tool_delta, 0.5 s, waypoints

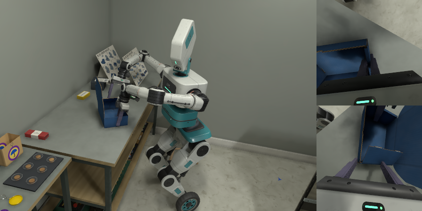R -246 781 1541, -20 89 -40, -88 -35 -33, 91. L -192 839 1314, -20 98 -8, 38 1 -92, 9. Base. Camera 1663, 4 46 89, 100 -9 0

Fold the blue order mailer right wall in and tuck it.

R502496510502492494499 L503500512500501500491 B500500500
